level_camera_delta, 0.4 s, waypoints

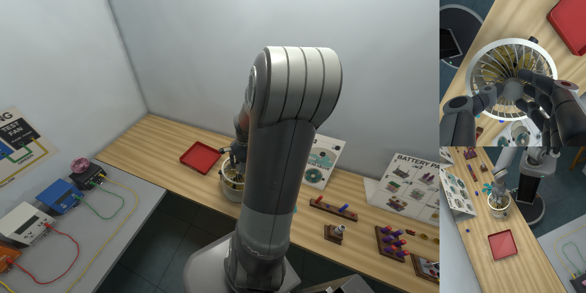R 96 670 517, -1 100 5, -16 -6 99, 34, tips 0 -28 176, 30 17 176, 0 29 179, -30 17 176. Base. Head -27 46. Camera 891, 0 72 70, 100 0 0

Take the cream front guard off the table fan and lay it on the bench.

R441494519500525500484t500511497i500499500m500484496r500498500 B500500500
